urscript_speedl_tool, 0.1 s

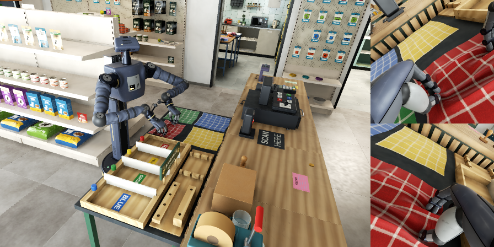R -118 912 1487, 14 98 14, 88 -6 -48, 40, tips 15 8 124, 24 64 125, 6 62 126, -10 40 66, -21 39 59. L -41 913 1638, -2 98 -21, -83 11 55, 0, tips 16 -33 124, 22 -47 124, 8 -47 124, -10 -43 56, -22 -41 51. Base. Camera 929, 3 49 87, 100 -5 0

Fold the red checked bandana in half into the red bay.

speedl(in_tool([-0.002, 0.010, 0.003, 0.00, 0.00, 0.00]), a=5) # right
rq_move(191) # right
set_thumb([0.000, 0.000, 0.000]) # right
set_index([0.000, -0.015, 0.000]) # right
set_middle([0.000, -0.030, 0.000]) # right
set_ring([0.000, 0.000, 0.000]) # right
set_little([0.000, 0.000, 0.000]) # right
speedl(in_tool([0.000, 0.000, 0.000, 0.00, 0.00, 0.00]), a=5) # left
rq_move(254) # left
set_thumb([0.000, 0.000, 0.000]) # left
set_index([0.000, 0.000, 0.000]) # left
set_middle([0.000, 0.000, 0.000]) # left
set_ring([0.000, 0.000, 0.000]) # left
set_little([0.000, 0.000, 0.000]) # left
set_base([0.000, 0.000, 0.00])
